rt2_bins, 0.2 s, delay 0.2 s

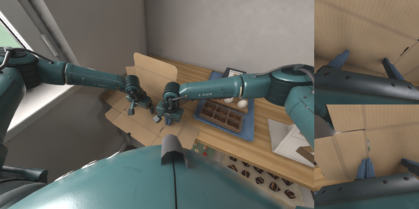R 409 -15 856, 0 -1 -100, 36 93 0, 2. L 485 124 857, 22 -9 -97, 36 93 -1, 100. Base. Head 6 50. Camera 107 10 1354, 64 6 -77, 10 -99 0

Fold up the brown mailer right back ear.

0 128 128 128 128 128 128 255 133 131 131 127 125 125 23 128 128 128 128 128
